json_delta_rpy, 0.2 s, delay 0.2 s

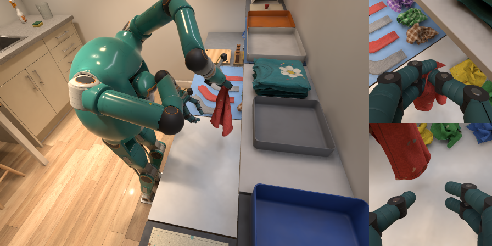R 392 -47 215, 69 -18 -70, -25 -97 1, 37, tips 0 -28 145, 12 26 146, -12 26 147. L 508 -12 370, 43 51 -74, 77 -64 0, 0, tips 0 2 144, 12 -1 146, -12 0 146. Base. Camera 526 -729 877, -20 67 -71, 97 22 -7

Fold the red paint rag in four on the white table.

{"right": {"position": {"x": 3.2, "y": 10.4, "z": -0.8}, "rotation": {"roll": 0.0, "pitch": -0.1, "yaw": -5.4}}}
